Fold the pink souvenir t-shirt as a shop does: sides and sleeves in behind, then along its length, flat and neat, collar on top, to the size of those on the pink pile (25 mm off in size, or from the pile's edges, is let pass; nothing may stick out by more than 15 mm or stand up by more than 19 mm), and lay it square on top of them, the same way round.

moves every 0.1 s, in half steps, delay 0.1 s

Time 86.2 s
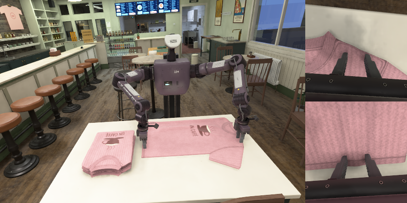C525 R476688481500600500500500400037e438589537 L633688482500600500501500400037e641573544

R499506504500500500492 L499504502500500500492
hold
hold
hold
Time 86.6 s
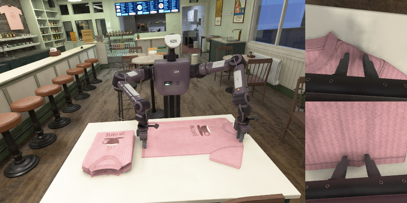C525 R476688481500600500500500400037e438589537 L633688482500600500501500400029e641573543

L501506503
hold
R499506504503500499493 L501504503500500500492
hold
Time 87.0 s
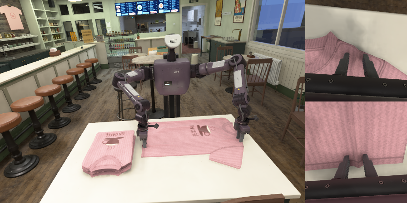C525 R476688481500600500500500400029e438589537 L633688482500600500501500400029e641573543

R499506504500498500500
hold
R499506504500500500500 L499506504
hold
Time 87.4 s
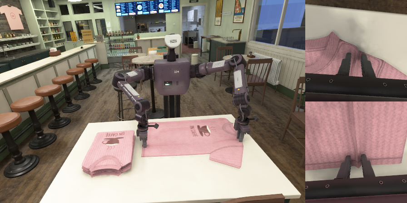C525 R476688481500600500501500400022e438589537 L633688482499600500501500400022e641573543

R499506504500500500492 L501504504500500500493
hold
L501506503
hold
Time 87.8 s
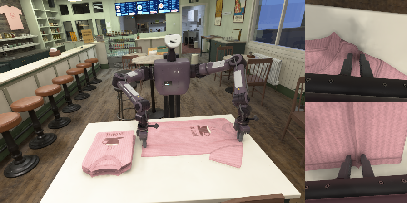C525 R476688481500600500501500400015e438589537 L633688482499600500501500400015e641573544

hold
hold
R499506504502500501494 L501504503500500500493
hold
L501506503
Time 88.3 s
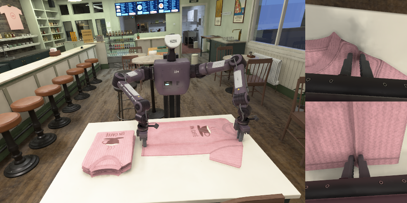C525 R476688481500600500501500400010e438589537 L633688482499600500501500400015e641573544

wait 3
R499506504500500500495 L501504503
R499506504500500500495
R499506504500500500495
hold
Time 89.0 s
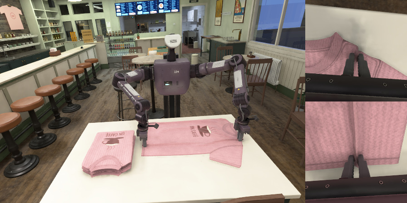C525 R476688481500600500501500400010e438589537 L633688482499600500501500400008e641573544

L501506503
hold
hold
L501504503
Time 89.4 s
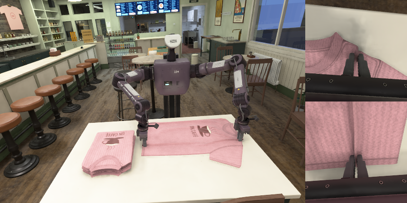C525 R476688481500600500501500400005e438589537 L633688482499600500501500400008e641573544

R499508504502500501490
L501506503498500499495
R498506506
hold
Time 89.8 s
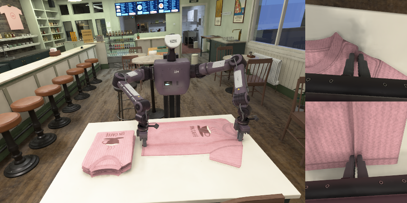C525 R476688481500600500500500400005e438589537 L633688482499600500501500400008e641573544

L501504503
hold
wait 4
R496504505 L503502503501500498500
R496502507501498498500 L504498506
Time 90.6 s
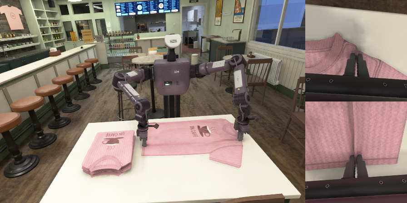C525 R476688481500600500500500400004e438589537 L633688482499600500501500400004e641573544

R496496507 L504494506
R497490509502500501500 L501488509501498498500
R497484509 L499482510
R499480510 L499478510503500499500
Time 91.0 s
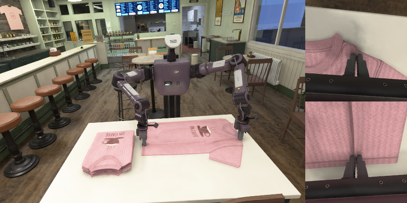C525 R476686482500600501501501400004e437588538 L633686483500600500501500400004e642572545

R498476512502500501500 L498476512
R498474514 L499474515
R499472516503500499500 L499472516502500501500
R499472521 L500470519
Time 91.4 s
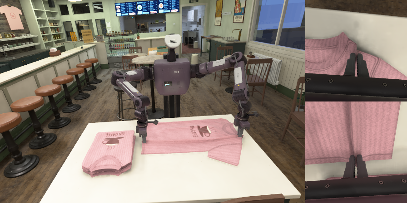C525 R476681484500600502501502400004e436586539 L633681485500600502501502400004e643569547

R498470525502500501500 L498468525503500499500
R498468527502500501500e495478509 L498466527503500499500
R498464531504500499500e496466511 L498464531504500501500
R499464535e493470515 L499464535504500501500
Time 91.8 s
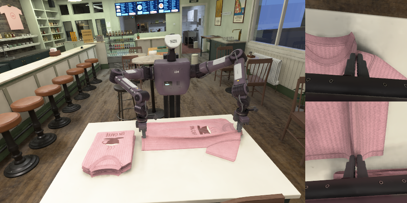C525 R476675489500600503501503400004e433582542 L633674490500600503501503400004e644566552

R498464539504500501500e488478517 L499464540
R497466541e490476518 L499464542503500499500
R499464542503500499500e491470520 L499464542504500499500
R498466544504500499500e491474520 L499464542504500499500
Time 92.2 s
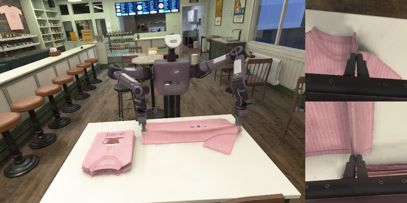C525 R476667497500600505501505400004e430575547 L633667499500600505501505400004e648562560

R496466543e493472521 L498464544504500499500
R498466544504500501500e496470520 L498466544
R499466542e493474521 L500466544504500499500
R499466542504500499500e494474523 L501466542
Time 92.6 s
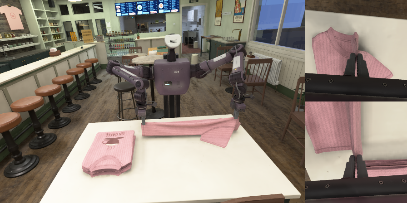C525 R475659506500600508501508400004e428569553 L633659508500600508501508400004e651560568

R497466541e496472524 L499464540e501484530
R498466539504500499500e494476523 L497464541504500501500e491470528
R498464539e496474524 L497464541504500499500e484462529
R497466541504500501500e499472527 L499464540504500499500e482464530
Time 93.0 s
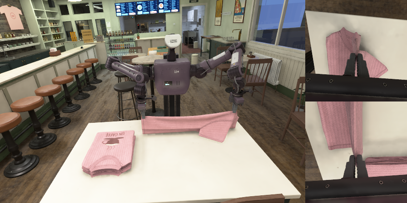C525 R475652515500599510501510401004e425563559 L633652516500599510501510401004e652557577

R497466541e498476527 L499464540e486472531
R499466540504500499500e497476528 L499464542503500499500e485472533
R499466540e501474530 L499464542504500499500e479466533
R497466541504500501500e499480529 L499466542e481472532
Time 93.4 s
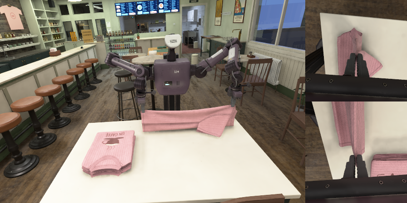C525 R475644523500599512501512401004e424558566 L633644525500599512501512401004e649550585

R497466541504500501500e494488525 L498466539504500501500
R499466540 L498466539
R499468535504500499500 L500468538504500499500
R499470535 L501470536
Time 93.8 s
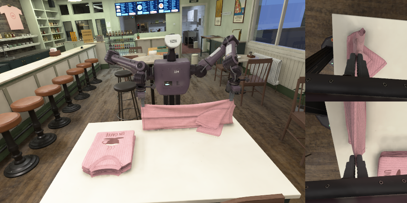C525 R475637532500599514501514401004e423555573 L633637533500599514501514401004e646546594

R498474531 L498474531
R499476529502500501500e501486521 L499476529503500499500
R499478527e504484520 L499478527
R498482525502500501500 L500480525502500501500
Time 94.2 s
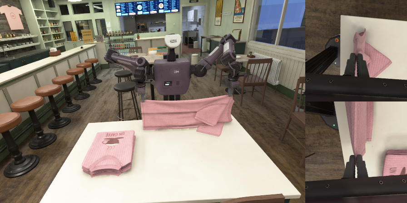C525 R475631538500599516501516401004e421553578 L632631540500599516501516401004e644544601

R499484521 L499482523502500501500
R498486518503500499500e502492513 L498484518
R497488516e504490514 L499488515
R499490515502500501500e505492510 L500490513502500501500
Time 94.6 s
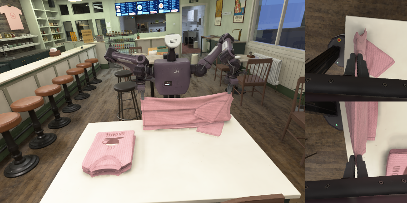C525 R475628542500599517501517401004e421552582 L632628544500599517501517401004e642543605

R499492510e504494506 L499492510
R499494508 L500494506
hold
L499498504
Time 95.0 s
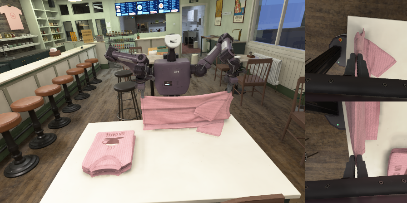C525 R475627544500598518501518402004e421551584 L633627545500598518501518402004e641543607

hold
hold
hold
hold
